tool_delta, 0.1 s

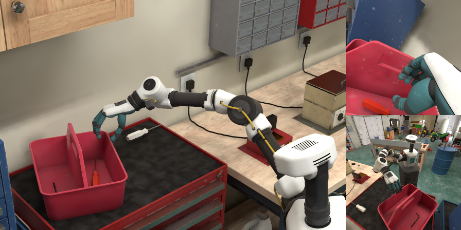R -205 1009 1635, -31 93 -21, -93 -34 -12, 32, tips 15 24 124, 21 71 126, 4 71 126, -13 71 122, -28 73 109. Camera 1205, 1 49 87, 100 -2 0

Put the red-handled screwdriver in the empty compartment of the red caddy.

R499501502500500500499t500499500i500500500m500500500r500500500l500500500
